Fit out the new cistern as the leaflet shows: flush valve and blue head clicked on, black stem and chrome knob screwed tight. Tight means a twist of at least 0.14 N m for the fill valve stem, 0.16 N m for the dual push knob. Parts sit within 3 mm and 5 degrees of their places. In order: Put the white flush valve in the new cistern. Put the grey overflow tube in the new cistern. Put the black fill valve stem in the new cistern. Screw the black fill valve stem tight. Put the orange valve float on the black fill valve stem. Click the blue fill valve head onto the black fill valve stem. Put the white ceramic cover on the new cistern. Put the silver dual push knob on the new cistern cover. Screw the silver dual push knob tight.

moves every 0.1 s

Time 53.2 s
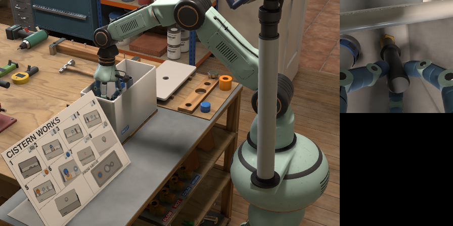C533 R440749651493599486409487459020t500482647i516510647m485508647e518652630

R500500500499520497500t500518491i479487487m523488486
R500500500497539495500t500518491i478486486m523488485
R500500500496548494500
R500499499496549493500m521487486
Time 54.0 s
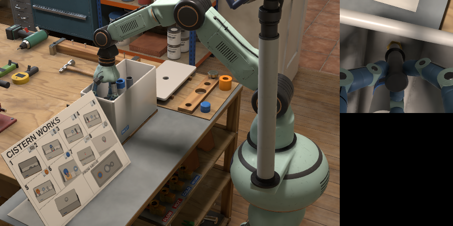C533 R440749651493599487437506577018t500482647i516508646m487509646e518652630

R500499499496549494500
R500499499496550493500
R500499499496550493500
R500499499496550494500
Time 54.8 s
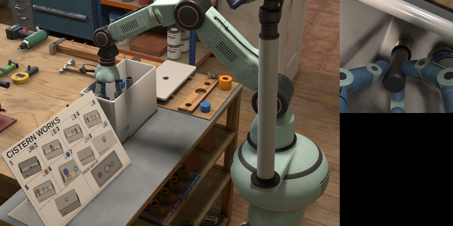C533 R440749651493599487562515577018t500482647i516507645m486510646e518652630

R500500499498518498500i478492488m519484486
R500500500498517498500
R500500500498516498500i477494488m517481486
R500500500499515498500
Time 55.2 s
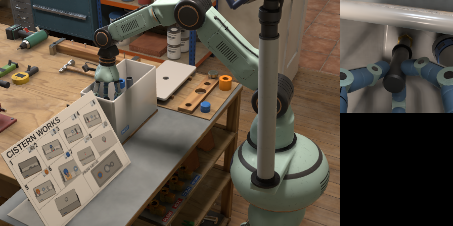C533 R440749651492599486580514559018t500482647i516505645m487511646e518652630

R500500500499512498500i476496488m517479486
R500500499499508499500
R500500500499506499500
R500500500499506499500i476497489m516478486
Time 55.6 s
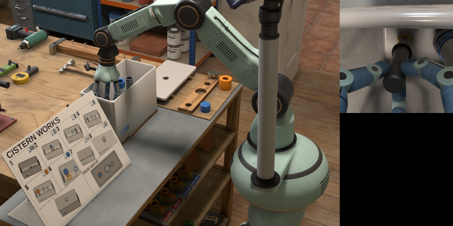C533 R440749651493599487586513549018t500482647i516505645m487511646e518652630

R500500499499507499500
R500500499499507499500t501519490i475498489m515477486
R500500500499506499500
R500500500499506499500t501519490i475499489m515476486
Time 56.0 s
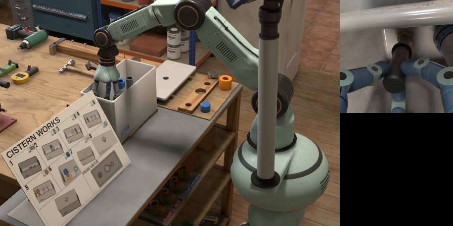C533 R440749651493599487590512541018t500482647i516506645m487511646e518652630

R500500499499506499500
R500500499499506499500t501519490i475500489m515475485
R500500500500500500500
Rt501519490i475501489m514474485
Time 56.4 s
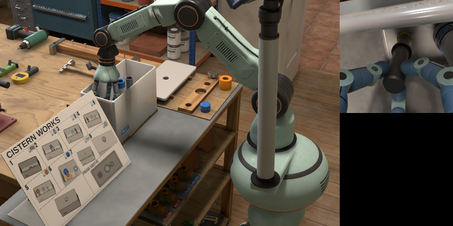C533 R440749651493599487591512539018t500482647i515506645m487511647e518652630

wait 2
Rt501520489i475502489m515473484
Rt501519490i476501490m516475485
Rt500509496i490498496m509489494
Rt500499500i500499500m499500500
Rt500497500i502501500m498501500
Rt500496500i503503500m496502500
Rt500494499i506506500m492502499
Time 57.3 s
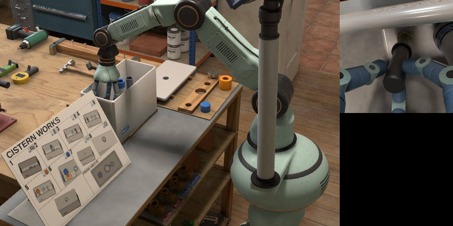C533 R440749651493599487591512539025t500479647i518507645m484513647e518652630

Ri506508501
Ri503505501m495500500
Rt500499500
R500492500
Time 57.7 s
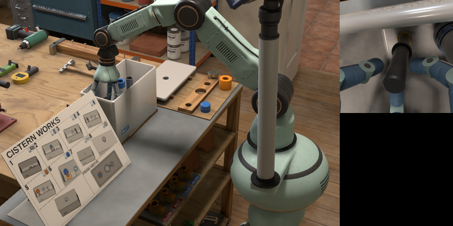C533 R440748651493599487591512539036t500474646i523513646m478514646e518652630

R500478500t500498500i502501500m498501500
R502465502500499500500t500486500i512507500m488507500
R507456505500497500500t500482500i515509500m484508500
R518459513501492501500
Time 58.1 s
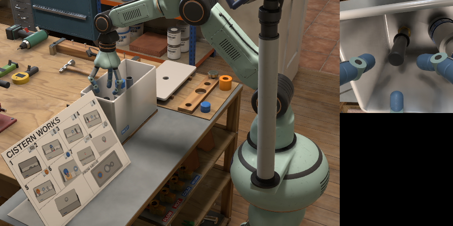C533 R442733652492599487590513542061t500460646i533519646m467519647e522647629

R530469523502487501500
R539482530502483501500i503502500m497502500
R541493532502481501500
R541498532503481500500
